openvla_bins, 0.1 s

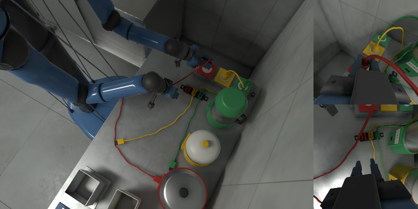R 75 -47 1123, 42 18 89, 82 34 -45, 28. L 261 -207 1196, 85 23 47, -8 95 -32, 27. Base. Camera 1174, -4 -33 -94

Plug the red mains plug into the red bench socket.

128 128 128 128 128 128 77 128 128 128 128 128 128 56 128 128 128
